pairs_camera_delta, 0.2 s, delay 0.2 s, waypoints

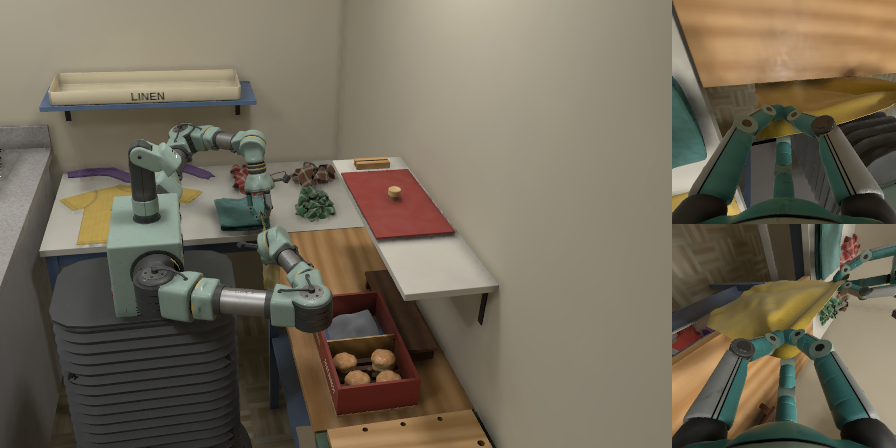R -184 83 1947, -11 14 98, 58 -80 18, 0, tips 0 -6 147, 5 2 148, -4 8 149. L -230 -20 2124, 12 96 27, 66 13 -74, 0, tips 0 5 148, 6 -3 149, -7 -5 148. Base. Camera 1156, 4 -87 -49

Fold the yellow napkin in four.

R: position x=+25 y=+12 z=+12 rotation rx=-0.1 ry=-0.6 rz=+0.3 grip=+34 thumb thumb_x=+0 thumb_y=+24 thumb_z=-16 index index_x=-31 index_y=-17 index_z=-26 middle middle_x=+28 middle_y=-22 middle_z=-26 | L: position x=+25 y=+11 z=+14 rotation rx=-0.1 ry=-0.1 rz=+0.4 grip=+34 thumb thumb_x=+0 thumb_y=-25 thumb_z=-16 index index_x=-31 index_y=+17 index_z=-26 middle middle_x=+30 middle_y=+19 middle_z=-25 | base forward=+0 left=+1 turn_left=+0.0
